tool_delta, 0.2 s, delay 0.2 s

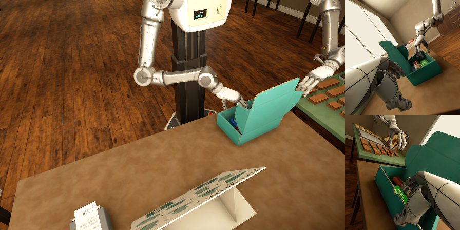R 266 723 764, 23 97 -1, 86 -21 -46, 69, tips 12 8 134, 25 94 135, 7 94 135, -12 94 131. L 591 653 776, -35 91 -22, 75 41 51, 69, tips 12 -8 134, 25 -94 135, 7 -93 135, -11 -94 131. Base. Camera 1595, -5 70 71, 100 8 0

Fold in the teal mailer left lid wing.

R499500501500500500501t500500500i500500500m499500499r499501499 L435466524515506514501t500500500i500500500m500501500r500500500 B500500500
